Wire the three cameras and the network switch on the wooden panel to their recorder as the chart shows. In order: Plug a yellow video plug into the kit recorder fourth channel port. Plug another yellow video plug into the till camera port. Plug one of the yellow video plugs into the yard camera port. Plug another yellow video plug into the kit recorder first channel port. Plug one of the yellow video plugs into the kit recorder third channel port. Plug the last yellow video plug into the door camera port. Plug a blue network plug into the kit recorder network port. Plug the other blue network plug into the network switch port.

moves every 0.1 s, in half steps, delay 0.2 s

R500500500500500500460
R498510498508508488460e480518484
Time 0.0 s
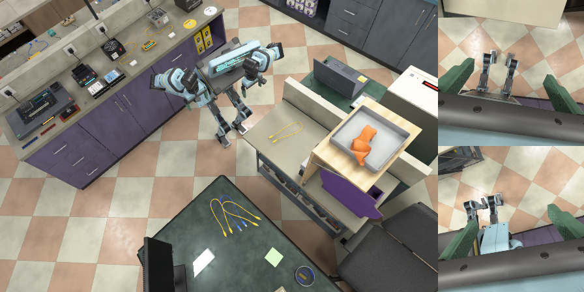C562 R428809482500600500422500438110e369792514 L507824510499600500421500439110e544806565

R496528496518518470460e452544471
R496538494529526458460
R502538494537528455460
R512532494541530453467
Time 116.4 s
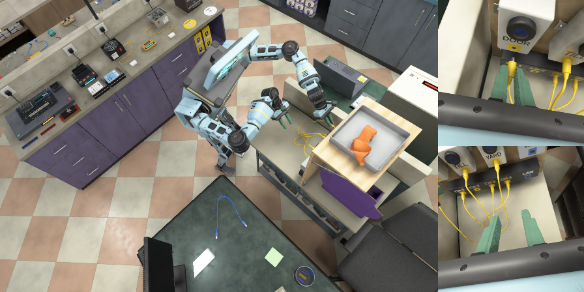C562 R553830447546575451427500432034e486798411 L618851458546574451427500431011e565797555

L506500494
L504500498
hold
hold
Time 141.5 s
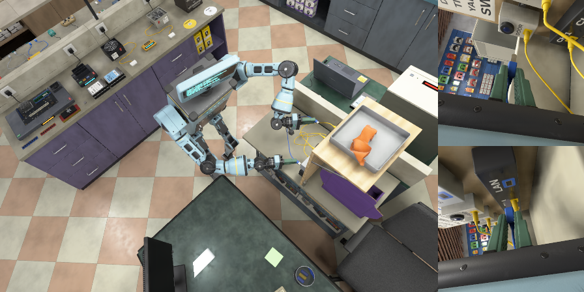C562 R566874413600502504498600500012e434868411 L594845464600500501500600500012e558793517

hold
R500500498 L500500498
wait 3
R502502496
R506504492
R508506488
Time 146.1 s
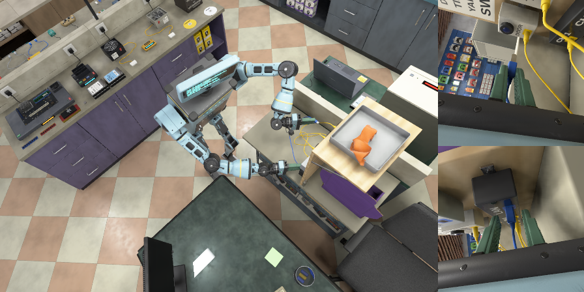C562 R571876405600502505498600500034e441862411 L594845464600500501500600500012e558794517

hold
R498500500
R494498498
R482496498 L498500496e502508500
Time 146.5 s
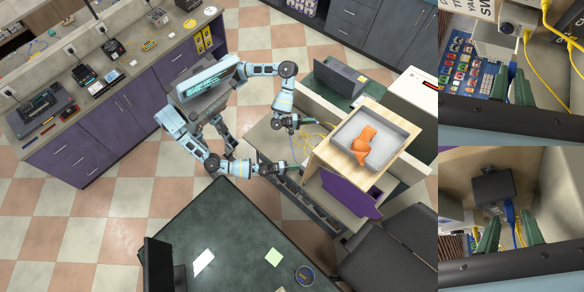C562 R572875405600502505498600500034e441862411 L594845464600500501500600500012e558794517

R470494500 L494500492e504512502
R454490495 L486500482e502520492
R440482495 L478500470e498518480
R428474493 L471504456
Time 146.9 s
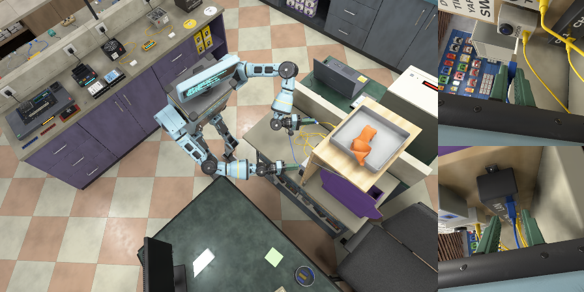C562 R568875405600502505498600500034e437864408 L594845463600500501500600500012e558795517

R420466491 L463504445
R416456489 L459502441
R414452487 L459502441
R410448487e413480453 L459502441e469504438
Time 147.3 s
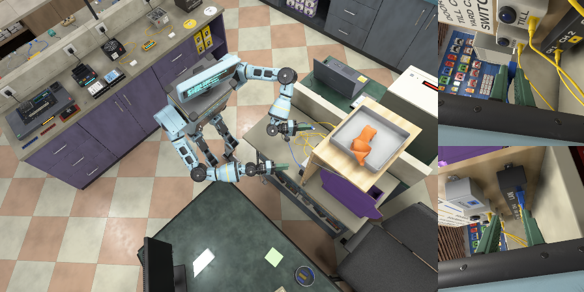C562 R550869403600503505497600500034e420867399 L587846452600500501500600500012e556799509

R408448487e413474455 L459504441498500502500e463498433
R412450485496500502500e419458453 L459504439e461500437
R418454481490500508500 L461506439e461508441
R426454479482500518500 L465502441500500500500
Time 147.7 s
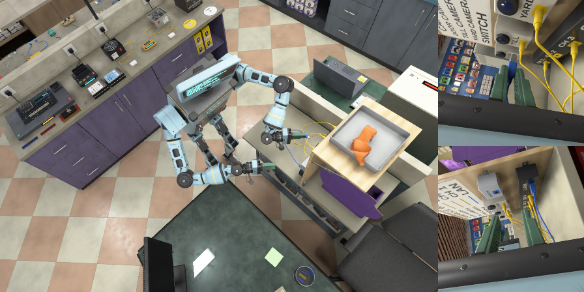C562 R533859401600503505497600500034e402864389 L579846441600500501500600500012e550800496

R432460475474500526500 L469506446
R436460471468500532500 L473508448
R438464467463500537500e459368463 L477510450
R438464467461500539500e460376477 L479510450
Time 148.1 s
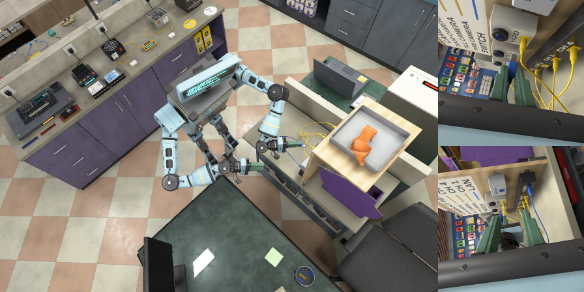C562 R514850397598518502482597484034e387845377 L571847427600500502500600500012e542803485

R436466467461500539500 L481510450
R437464465463500539500 L483510452
R437464465463500539500 L485510456
R440466469463500537500 L489506466
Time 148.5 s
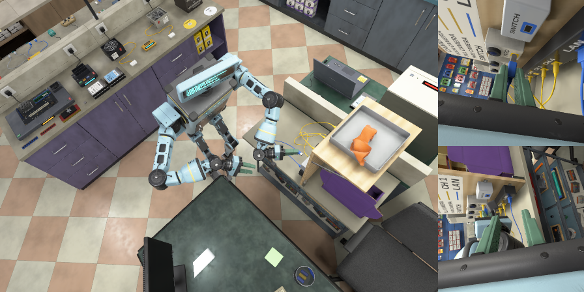C562 R500843390589545493456580459034e378819371 L566850416600500502500600500012e534808477

R444470471467500534500 L492504478
R456474477476500526500 L494502488
R470480484482500518500e494470506
R484488490490500512500
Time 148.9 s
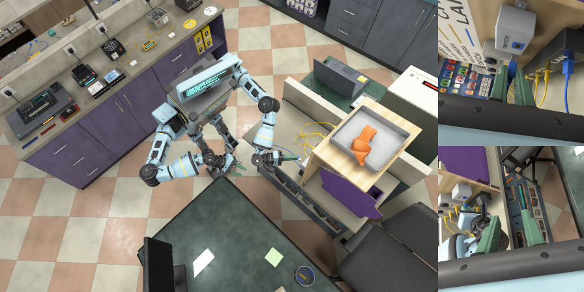C562 R487836383575563479439554442034e372804373 L564851409600500501500600500012e528812472

hold
hold
hold
L502500500
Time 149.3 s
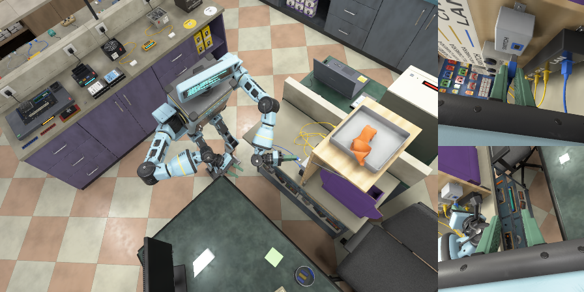C562 R483834382570567475435546439034e371800373 L564851409600500501500600500012e528812472

L506502498
L512504496
L516504494
L516504492e494502496
L512502494
